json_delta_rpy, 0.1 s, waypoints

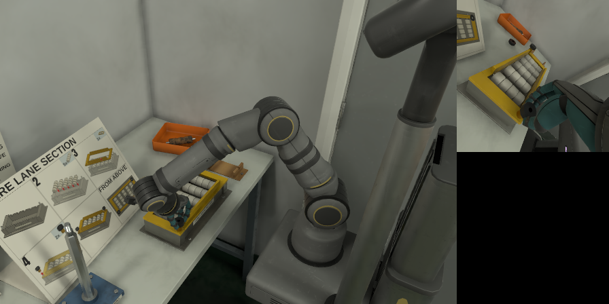R 400 151 850, 0 0 -100, -1 -100 0, 20, tips 7 23 104, 21 55 105, 5 56 105. Base. Camera -45 705 1582, 39 -72 -58, -87 -49 3

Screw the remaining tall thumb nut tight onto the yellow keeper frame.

{"arm": {"position": {"x": -0.4, "y": -0.2, "z": 1.0}, "rotation": {"roll": -0.1, "pitch": 0.0, "yaw": -10.4}, "grip": 0.06, "thumb": {"thumb_x": 15.7, "thumb_y": 26.0, "thumb_z": -10.0}, "index": {"index_x": -3.0, "index_y": -11.9, "index_z": -3.9}, "middle": {"middle_x": -0.7, "middle_y": -12.3, "middle_z": -4.8}}, "base": {"forward": 0.7, "left": -0.1, "turn_left": 0.0}}
